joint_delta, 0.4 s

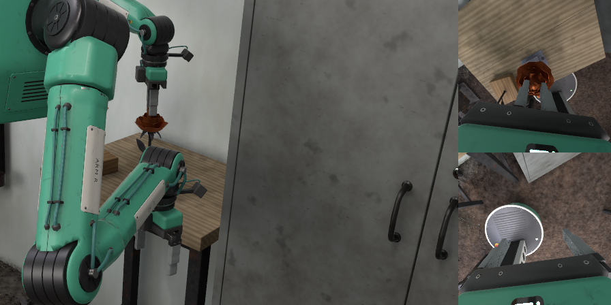R joints -26 29 -18 135 17 -100 33, 249 -246 53, 0 0 -100, 0 -100 0, 110. L joints 86 40 -104 116 -100 76 -125, 487 146 221, 0 0 -100, -38 -92 0, 22. Torso joints 785. Camera -494 -1278 819, 62 69 -38, 77 -63 10

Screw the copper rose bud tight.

L496500505499499503555516
